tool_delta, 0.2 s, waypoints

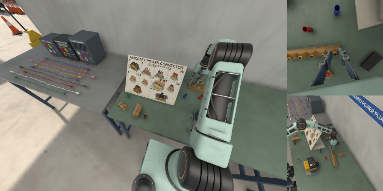R 426 596 571, -1 100 0, -94 -1 33, 27. Base. Camera 656, 0 81 59, 100 0 0

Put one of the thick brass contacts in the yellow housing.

R500500500501499500473 B501501500
